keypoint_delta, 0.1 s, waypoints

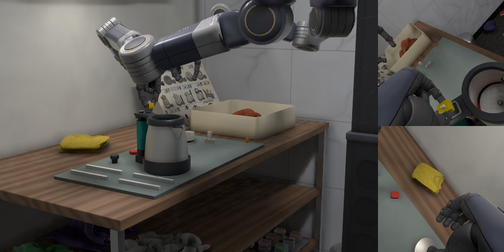R -12 204 1862, 0 100 0, -98 0 19, 41, tips 15 19 124, 21 75 126, 4 75 126, -12 75 122, -28 77 109. L -122 255 1637, 0 100 0, -76 0 -65, 5, tips 15 -33 124, 15 -61 125, 7 -45 63, -10 -43 56, -22 -42 51. Base. Camera 456, 0 20 98, 100 1 0

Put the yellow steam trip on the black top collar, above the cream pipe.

R500500501505500497496500499t500500500i500500500m500500500r500500500l500500500 L500510501503499502495500496t501485495i502515495m500500500r500500500l501501501 B500500500
